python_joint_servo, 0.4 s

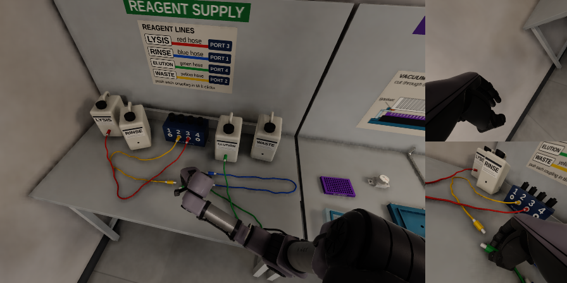R joints 4 9 94 -13 -62 48, 520 -380 866, 15 7 -99, 76 -65 7, 8, tips 15 35 124, 21 59 126, 5 59 125, -12 41 57, -27 39 53. L joints 10 15 125 0 -95 0, 481 373 1050, 5 26 -97, -100 -3 -6, 23, tips 15 -28 125, 22 -66 125, 5 -66 126, -11 -40 66, -27 -38 59. Torso joints 527. Base. Head -60 48. Camera 200 -68 1639, 34 -58 -74, -86 -50 0
right.servo_j([0.070, 0.164, 1.637, -0.227, -1.082, 0.838])
right.gripper.move(0.008)
right.move_thumb(0.015, 0.035, 0.124)
right.move_index(0.021, 0.059, 0.126)
right.move_middle(0.005, 0.059, 0.125)
right.move_ring(-0.012, 0.041, 0.057)
right.move_little(-0.027, 0.039, 0.053)
left.servo_j([0.181, 0.265, 2.177, 0.004, -1.660, -0.001])
left.gripper.move(0.023)
left.move_thumb(0.015, -0.028, 0.125)
left.move_index(0.022, -0.066, 0.125)
left.move_middle(0.005, -0.066, 0.126)
left.move_ring(-0.011, -0.040, 0.066)
left.move_little(-0.027, -0.038, 0.059)
torso.move(0.527)
base.move(0.000, 0.000, 0.000)
head.move(-1.045, 0.840)

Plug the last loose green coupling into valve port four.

right.servo_j([0.191, 0.190, 1.623, -0.244, -1.354, 1.047])
right.gripper.move(0.000)
right.move_thumb(0.021, 0.073, 0.105)
right.move_index(0.019, 0.037, 0.116)
right.move_middle(0.005, 0.042, 0.116)
right.move_ring(-0.011, 0.041, 0.057)
right.move_little(-0.027, 0.040, 0.051)
left.gripper.move(0.024)
left.move_index(0.022, -0.067, 0.125)
left.move_middle(0.005, -0.067, 0.126)
head.move(-1.042, 0.840)
